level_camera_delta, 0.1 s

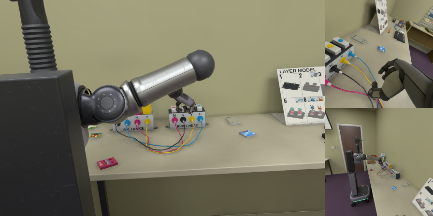R 81 351 1088, -10 91 41, 98 17 -13, 15, tips 14 20 91, 14 59 92, 5 37 63, -8 34 56. Base. Camera 490, -2 29 96, 100 6 0

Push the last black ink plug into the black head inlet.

R500498497500500500501t500500500i500500500m500500500r500500500 B500500500
